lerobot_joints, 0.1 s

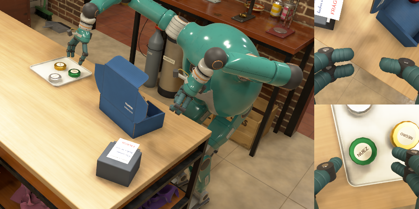R joints 137 96 -105 98 -81 70 -61, 576 -399 890, 28 0 -96, 1 -100 0, 68, tips 0 -43 146, 12 42 147, -12 43 147. L joints 147 87 -98 89 -58 77 -107, 582 265 1017, 23 -34 -91, -76 -65 5, 31, tips 0 25 130, 12 -23 131, -12 -23 131. Torso joints 331. Base. Camera 1415 978 1716, -61 -58 -54, -75 64 15
{"right_j1.pos": 137.3, "right_j2.pos": 95.8, "right_j3.pos": -104.9, "right_j4.pos": 98.1, "right_j5.pos": -81.1, "right_j6.pos": 70.3, "right_j7.pos": -61.2, "right_grip.pos": 54, "right_thumb_x.pos": 0.0, "right_thumb_y.pos": -42.9, "right_thumb_z.pos": 145.7, "right_index_x.pos": 11.5, "right_index_y.pos": 42.1, "right_index_z.pos": 146.9, "right_middle_x.pos": -11.5, "right_middle_y.pos": 42.5, "right_middle_z.pos": 146.7, "left_j1.pos": 147.0, "left_j2.pos": 86.6, "left_j3.pos": -98.4, "left_j4.pos": 89.0, "left_j5.pos": -57.8, "left_j6.pos": 77.4, "left_j7.pos": -106.6, "left_grip.pos": 24, "left_thumb_x.pos": 0.0, "left_thumb_y.pos": 24.6, "left_thumb_z.pos": 129.5, "left_index_x.pos": 11.5, "left_index_y.pos": -23.2, "left_index_z.pos": 130.7, "left_middle_x.pos": -11.5, "left_middle_y.pos": -23.2, "left_middle_z.pos": 130.7, "t1.pos": 330.9, "forward.pos": 0.0, "left.pos": 0.0, "turn_left.pos": 0.0}

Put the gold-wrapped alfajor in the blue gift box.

{"right_j1.pos": 133.8, "right_j2.pos": 95.9, "right_j3.pos": -104.1, "right_j4.pos": 88.3, "right_j5.pos": -78.1, "right_j6.pos": 70.3, "right_j7.pos": -71.9, "right_grip.pos": 54, "right_thumb_x.pos": 0.0, "right_thumb_y.pos": -43.2, "right_thumb_z.pos": 145.7, "right_index_x.pos": 11.5, "right_index_y.pos": 42.5, "right_index_z.pos": 147.0, "right_middle_x.pos": -11.5, "right_middle_y.pos": 42.8, "right_middle_z.pos": 146.7, "left_j1.pos": 147.0, "left_j2.pos": 86.6, "left_j3.pos": -98.4, "left_j4.pos": 89.0, "left_j5.pos": -57.8, "left_j6.pos": 77.4, "left_j7.pos": -106.6, "left_grip.pos": 24, "left_thumb_x.pos": 0.0, "left_thumb_y.pos": 24.4, "left_thumb_z.pos": 129.5, "left_index_x.pos": 11.5, "left_index_y.pos": -23.3, "left_index_z.pos": 130.9, "left_middle_x.pos": -11.5, "left_middle_y.pos": -22.7, "left_middle_z.pos": 130.8, "t1.pos": 330.9, "forward.pos": -0.1, "left.pos": 0.0, "turn_left.pos": 0.0}
